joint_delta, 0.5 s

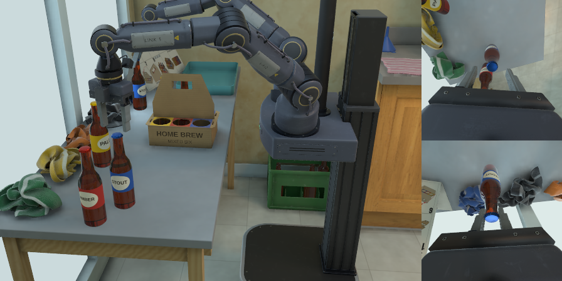R joints 6 52 9 49 -30 58 7, 720 -279 208, 38 -1 -93, 3 100 0, 29. L joints 27 42 15 45 -29 89 51, 561 476 254, 0 0 -100, -93 37 0, 65. Torso joints 533. Base. Camera 177 1523 719, 11 -90 -43, -99 -12 -1

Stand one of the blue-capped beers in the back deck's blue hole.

R459416500522509575515471 L501499500502500499500500 B500500500
